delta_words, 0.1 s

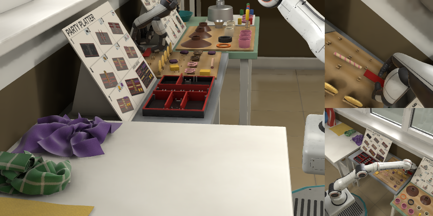R -75 520 1986, -1 100 -1, -99 -1 16, 9, tips 25 43 155, 25 86 157, 9 62 97, -14 57 87, -30 57 79. Base. Camera 1266, -1 35 94, 100 4 0

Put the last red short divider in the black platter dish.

R up 6 close 9t501504499i501496498m500500496r500501496l500501497
